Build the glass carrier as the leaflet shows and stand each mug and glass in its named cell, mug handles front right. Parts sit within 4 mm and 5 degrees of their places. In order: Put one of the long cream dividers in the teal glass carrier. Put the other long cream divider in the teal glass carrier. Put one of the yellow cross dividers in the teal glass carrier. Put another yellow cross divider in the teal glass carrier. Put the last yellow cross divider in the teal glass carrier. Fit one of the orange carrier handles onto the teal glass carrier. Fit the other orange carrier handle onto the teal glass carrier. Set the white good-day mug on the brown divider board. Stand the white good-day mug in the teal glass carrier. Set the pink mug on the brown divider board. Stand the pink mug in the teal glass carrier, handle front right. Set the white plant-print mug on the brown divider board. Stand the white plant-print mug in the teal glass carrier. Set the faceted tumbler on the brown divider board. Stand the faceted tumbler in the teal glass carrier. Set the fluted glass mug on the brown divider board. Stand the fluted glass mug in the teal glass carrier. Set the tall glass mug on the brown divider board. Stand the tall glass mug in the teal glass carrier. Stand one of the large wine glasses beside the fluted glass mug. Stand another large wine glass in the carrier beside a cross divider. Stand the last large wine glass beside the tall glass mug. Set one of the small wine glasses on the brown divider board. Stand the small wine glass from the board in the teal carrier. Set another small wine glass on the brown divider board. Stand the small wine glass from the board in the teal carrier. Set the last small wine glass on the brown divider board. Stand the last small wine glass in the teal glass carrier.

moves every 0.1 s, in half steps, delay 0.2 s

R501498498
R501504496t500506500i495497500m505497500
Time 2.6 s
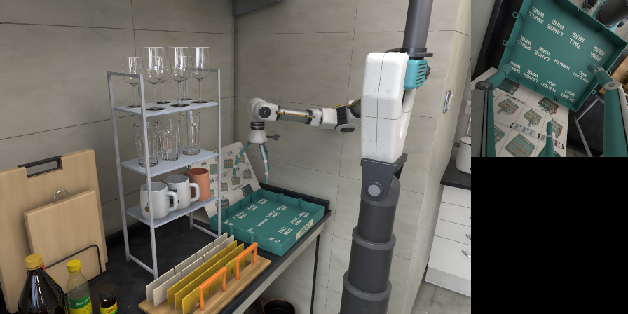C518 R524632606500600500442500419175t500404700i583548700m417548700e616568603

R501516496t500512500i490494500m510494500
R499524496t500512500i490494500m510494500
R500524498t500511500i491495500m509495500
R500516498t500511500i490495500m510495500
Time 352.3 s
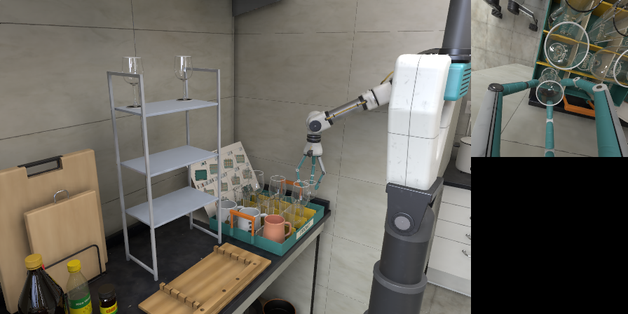C518 R585647610500600499436500576052t500468699i529516699m472517699e656529570

R501504496t500507499i489495498m511494498
Rt500502499i496498499m504498499
Rt500499500i501500500m499500500
Rt500499500i501501500m499501500
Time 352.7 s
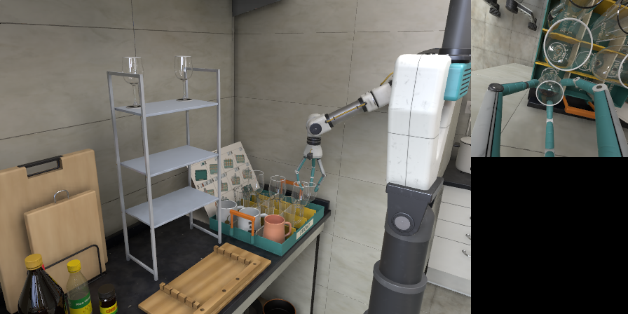C518 R585648610499600500436499576054t500467699i530517699m471517700e656530570

Rt500498500i501501500m498501500
Rt500498500i502501500m498501500
Rt500495500i504503500m495503500
Rt500493500i505503500m494503500
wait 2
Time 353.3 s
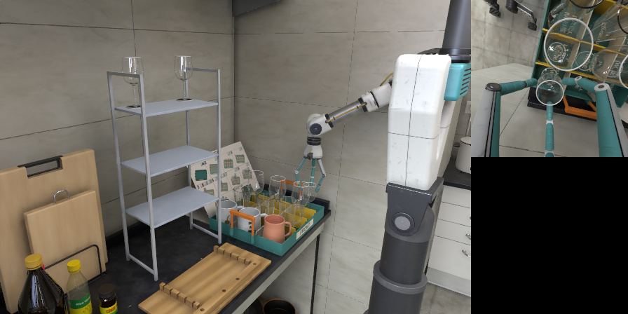C518 R585648610499600500436499576068t500460699i535520699m465521700e656530570

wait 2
R499476496
R500454498
R500420498
R499396494t500498500i502501500m498500500
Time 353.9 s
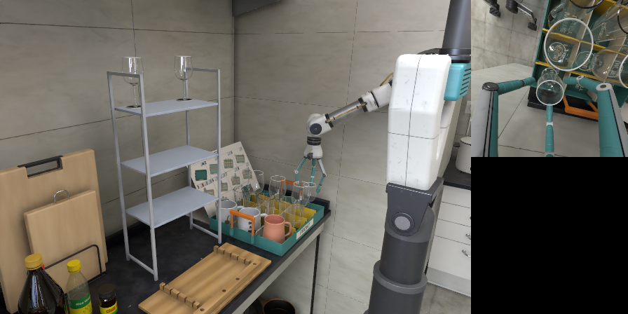C518 R585647610499600500436499576070t500458699i536521699m464521700e657529570

R488384482e520460499
R471382466e514466499
R450396444e499472502
R436410429
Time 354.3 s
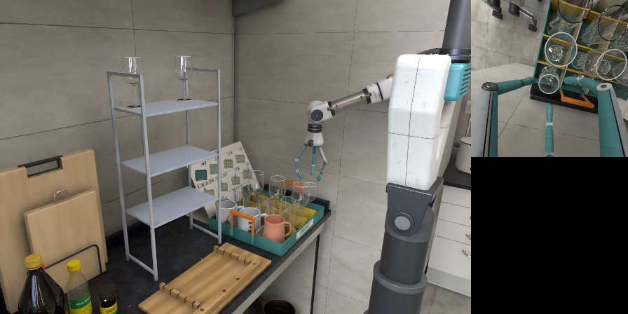C518 R583629609499600501436499576073t500457699i537521699m462521700e662523569

R427420418
R423422416500498500500
R423422416
R423424416500500502500
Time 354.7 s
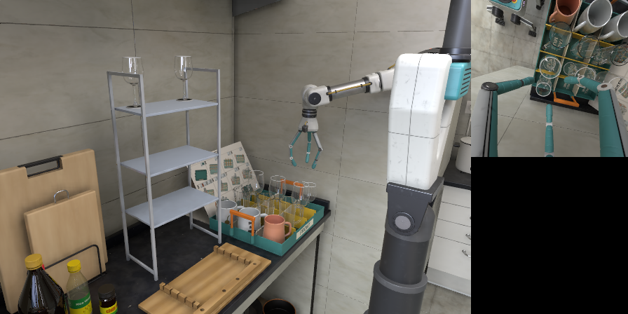C518 R572614597499600501436499576074t500456699i538521699m462521700e658520570

R423424416500500502500e451478510
R423424416e447472510
R423422417500498502500
R423424417502498501500
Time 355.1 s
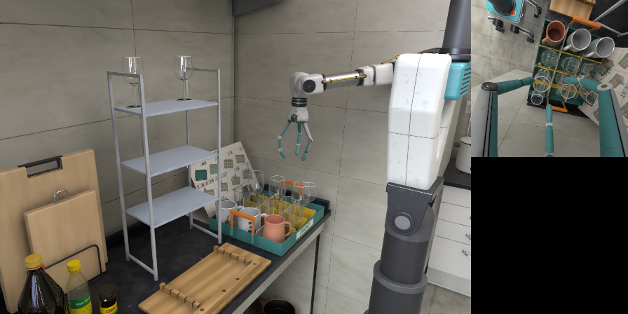C518 R558601583498600501435497576074t500456699i538521699m462521700e649516572

R421422418503498503500
R421424418503498505500
R418422421504498507500
R418424423506496507500e427466497
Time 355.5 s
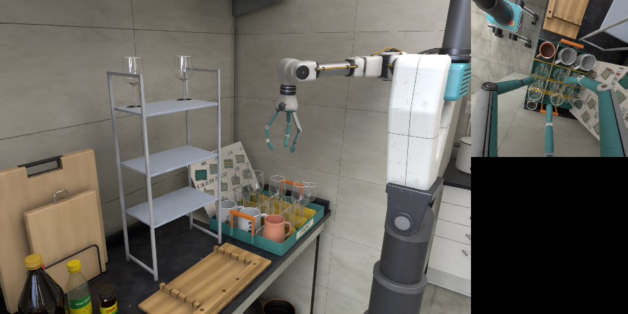C518 R542586567496600503434495575074t500456699i538521699m462521700e637512573

R416424423508496508500
R417426425508494508500
R415426426509494510500
R413424428510494514500
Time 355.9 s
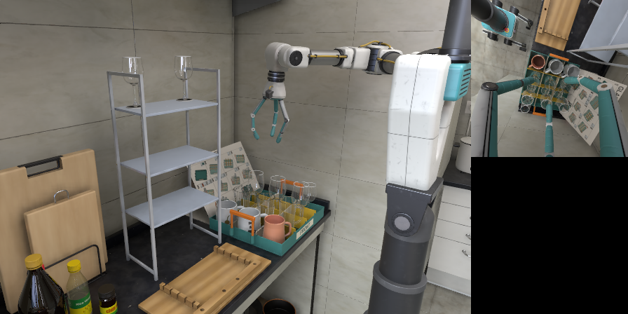C518 R527573554491599507433488573074t500456699i538521699m462521700e622505572

R412426430512494516500
R410426433512492516500e429462476
R410426433514492517500e425460470
R408428433515492519500e429460468
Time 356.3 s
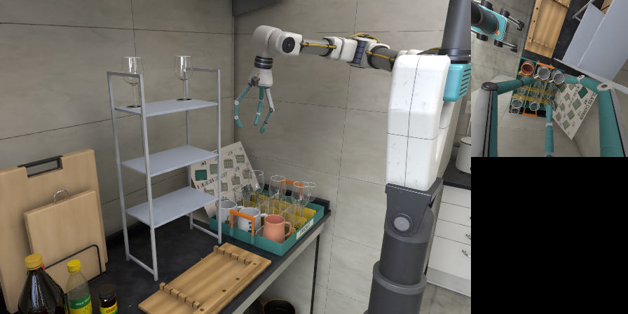C518 R513561544484598513432480570074t500456699i538521699m462521700e607499568

R407428436517490521500
R405428438517490521500
R406430440518488523500
R406430440518488523500
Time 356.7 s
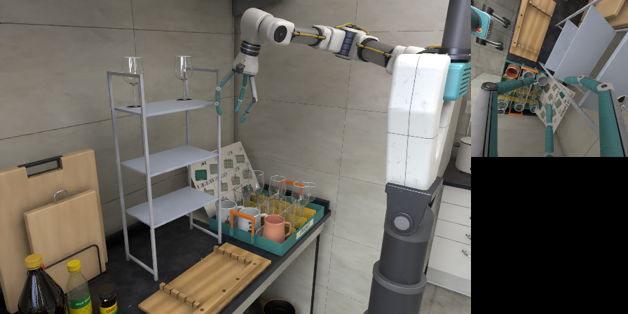C518 R496548534472594520431466564074t500456699i538521699m462521700e594492562

R406430440518488525500e440470455
R404430442520490524500e441468450
R404432442520490524500e442472448
R404432440520488524500e444476447
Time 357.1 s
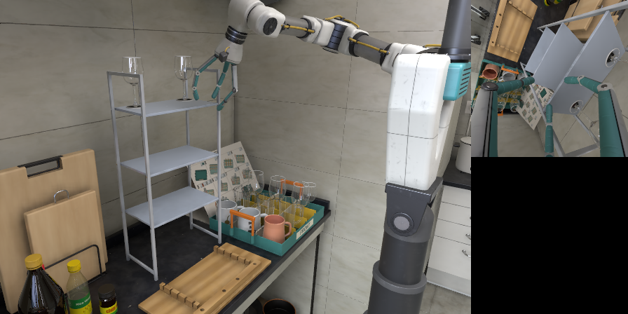C518 R478536525459587528432451555074t500456699i538521699m462521700e582486553

R404432442520488524500
R406432442520488524500
R411436447518490523500
R421442451517490521500
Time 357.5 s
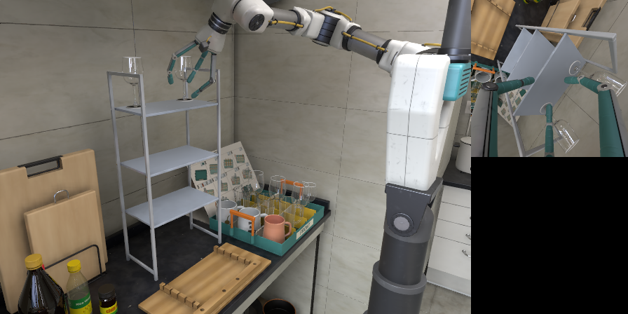C518 R458522514444575535438434542074t500456699i538521699m462521700e571482542

R438454463512492518500e470490462
R459468473509494512500e484492475
R480482484
hold
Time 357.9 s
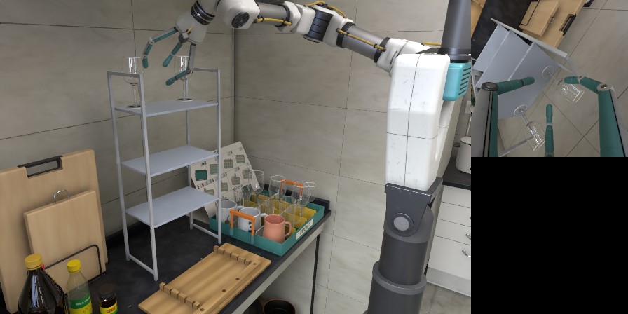C518 R446514508436567538443425534074t500456699i538521699m462521700e565480534

hold
hold
hold
hold
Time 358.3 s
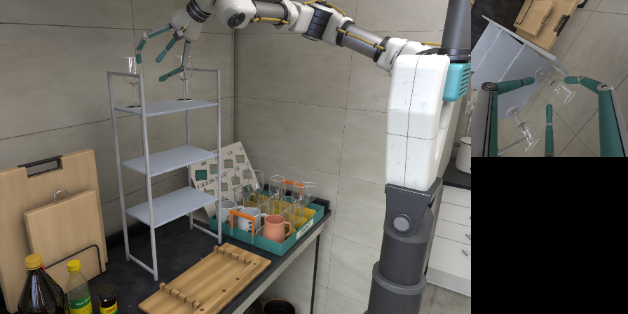C518 R444512507434565538444424532074t500456699i538521699m462521700e565480534

hold
R501500496
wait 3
R489500505
R475504516500502500500
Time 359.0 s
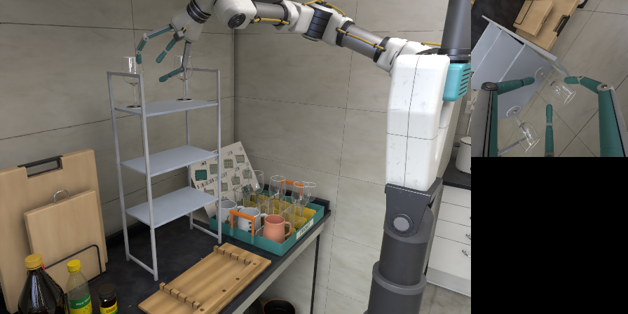C518 R444512507434565538444424532074t500456699i538521699m462521700e565480534

R462508530502504501500
R457510535502504501500
R455510537502504501500
R455508535500504500500e481512482
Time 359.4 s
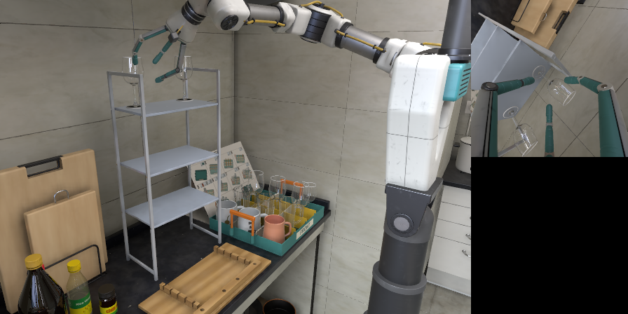C518 R437514513434564539445424533074t500456699i538521699m462521700e562482532

R460508530
R462504523500502502500
R467506518
R469504518
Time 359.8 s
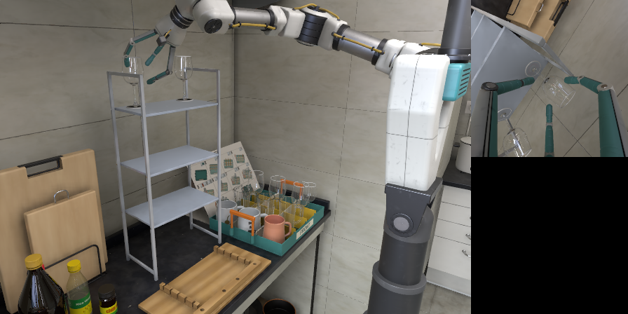C518 R431516518435565540445424534074t500456699i538521699m462521700e559484529

R473504515
R476502512
R485502506
hold
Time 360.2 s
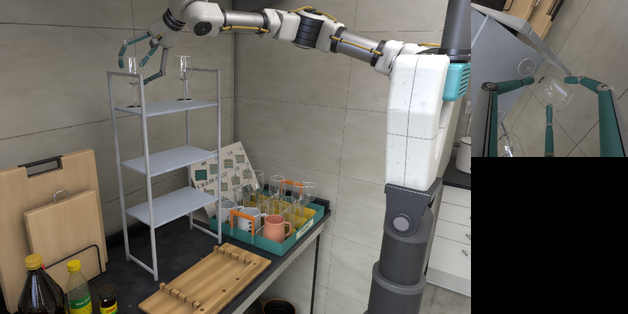C518 R426517522435564541446423534074t500456699i538521699m462521700e557486526

R500498498
Rt500502500i498499500m503499500
Rt500505500i496498500m505498500
Ri496498500
Rt500504500i496498500m504498500
